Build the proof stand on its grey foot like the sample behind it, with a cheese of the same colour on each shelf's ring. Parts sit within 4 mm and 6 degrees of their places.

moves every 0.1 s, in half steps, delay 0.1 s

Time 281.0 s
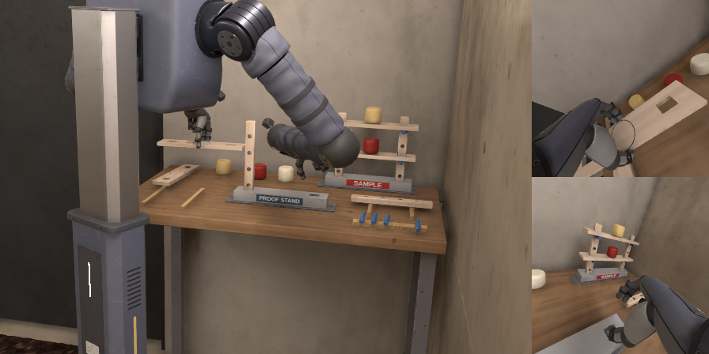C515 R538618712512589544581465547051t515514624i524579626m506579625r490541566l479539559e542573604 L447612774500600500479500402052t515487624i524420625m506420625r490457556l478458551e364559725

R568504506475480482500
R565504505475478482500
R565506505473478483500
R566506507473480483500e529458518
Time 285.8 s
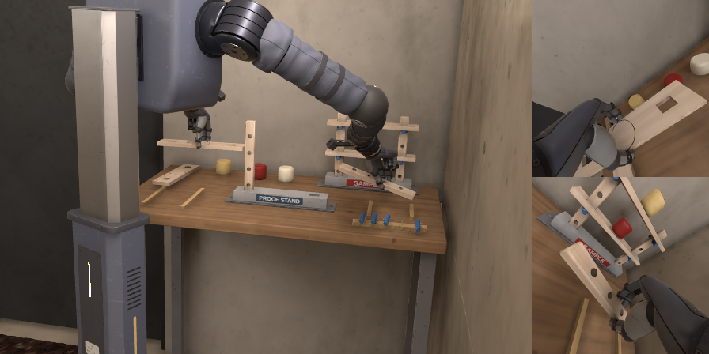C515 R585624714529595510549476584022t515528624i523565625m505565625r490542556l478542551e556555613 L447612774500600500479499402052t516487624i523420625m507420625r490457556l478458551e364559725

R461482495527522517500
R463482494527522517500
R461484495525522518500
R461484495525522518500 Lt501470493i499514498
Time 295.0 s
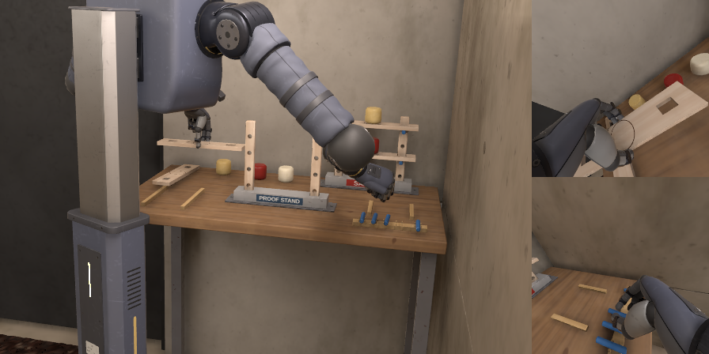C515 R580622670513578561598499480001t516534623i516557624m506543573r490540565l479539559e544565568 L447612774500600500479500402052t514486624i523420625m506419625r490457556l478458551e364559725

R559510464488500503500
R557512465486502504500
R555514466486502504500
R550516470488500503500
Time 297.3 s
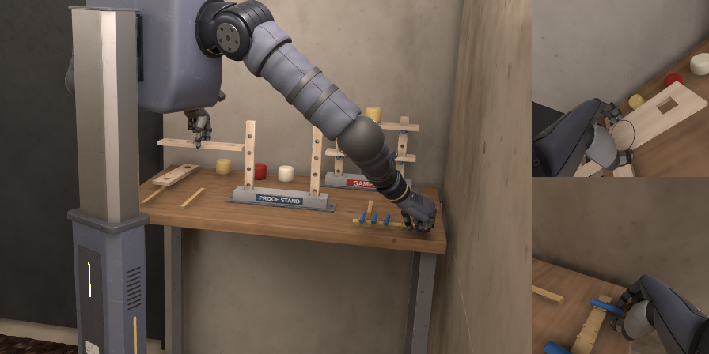C515 R602639658510588546598500479010t515529624i515565625m506544575r490540566l479539559e547564572 L447612774500600500479500402052t514487624i523420625m506419625r490457556l478458551e364559725

hold
hold
R500498500t500505500i500496500
R500498500502498499500
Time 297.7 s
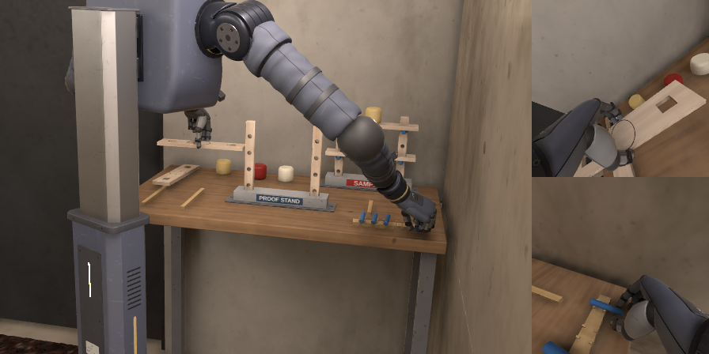C515 R602639658510588546598500479010t515529624i515565625m506544575r490540566l479539559e547564572 L447612774500600500479500402052t516487624i523419625m506420625r490457556l478458551e364559725

Ri500496500
R500500500500500500500t500504500i500496500
Ri500496500 Lt501470493
Rt500503500i501496500
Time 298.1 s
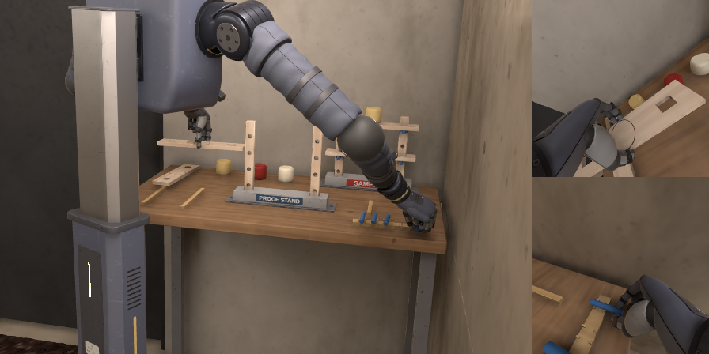C515 R602639658510588547598500479002t515534624i516560625m506544574r490540566l479539559e547564572 L447612774500600500479500402052t516487624i523419625m506420625r490457556l478458551e364559725

Rt500501499i500498499
Rt501505498i501494498m500500498r500500499l500501499
Rt501508497i501492497m500500497r500500497l501500497
Ri501493498
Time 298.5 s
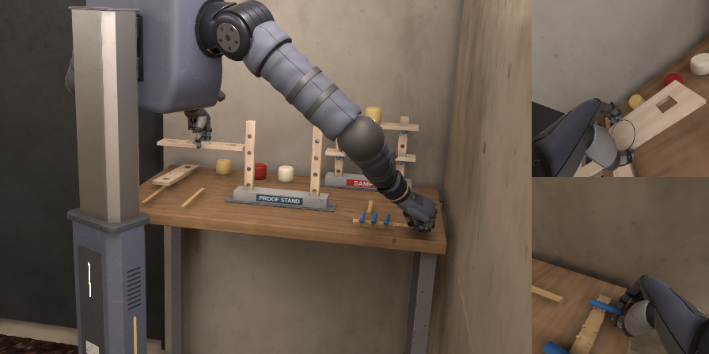C515 R602639658510588547598500479001t515535624i516558625m506544574r490540565l479539559e547564572 L447612774500600500479500402052t516487624i523419625m506420625r490457556l478458551e364559725

Rm500500497r500500497l501500497
Rm500500497r500500497l500500497
R500496500m500500497
R498480501m500500497r500500497l500500498
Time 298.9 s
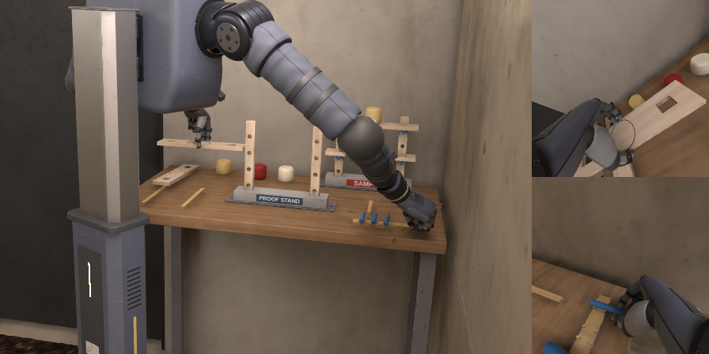C515 R602639658510588547598500479000t515536624i516558625m506544570r490540562l479539556e547564572 L447612774500600500479500402052t516487624i523419625m506420625r490457556l478458551e364559725

R491462504m500500497r500500497l500501498
R464456513
R437460525m500500497r500501498l500501498 Lt500470493
R417470535e493510505
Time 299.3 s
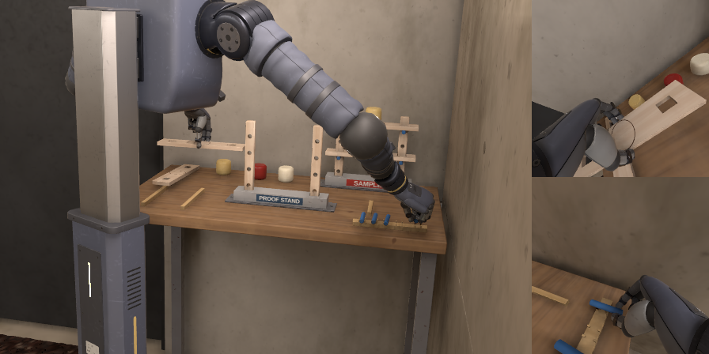C515 R597631660510588547598500479000t515536624i516558625m506544567r490540558l479540553e547562570 L447612774500600500479500402052t516487624i523419625m506420625r490457556l478458551e364559725

R408480539e491518515
R408482539m500501497r499501499l500501499
R408484539
R405486538
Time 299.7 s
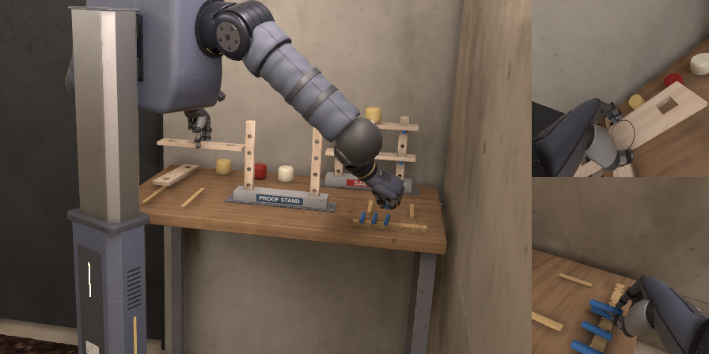C515 R580627668510588547598500479001t515536624i516558625m507544565r490541557l478540552e546566572 L447612774500600500479500402052t514486624i523420625m506419625r490457556l478458551e364559725

R405486538r500501499l500501500e476536534
R406484540e476534541
R408484539
R408484539
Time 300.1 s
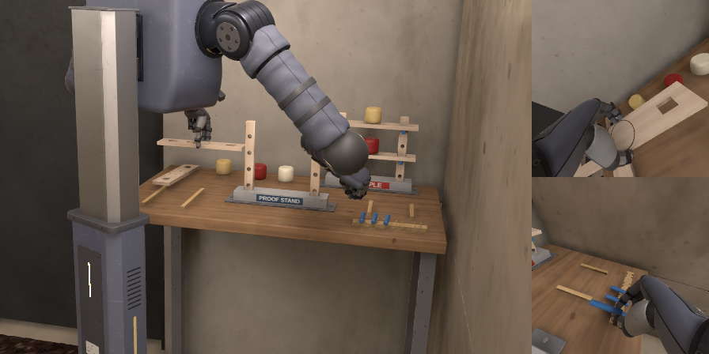C515 R556623678510588547598500479001t515536624i516558625m507545563r490542556l478542551e538576582 L447612774500600500479500402052t514486624i523420625m506419625r490457556l478458551e364559725

R408482539
R412484544e462532560
R425486548e468526562
R454492546e475516554
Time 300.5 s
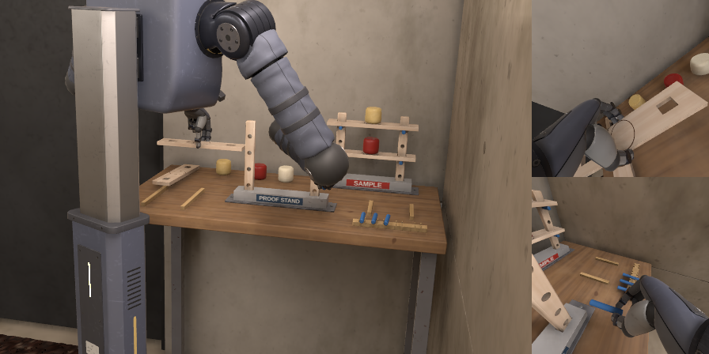C515 R537619687510588547598500479001t515536624i516558625m507545563r490542556l478542551e530583595 L447612774500600500479500402052t514486624i523420625m506419625r490457556l478458551e364559725

R485498541
R499500524
Lt503470493
hold
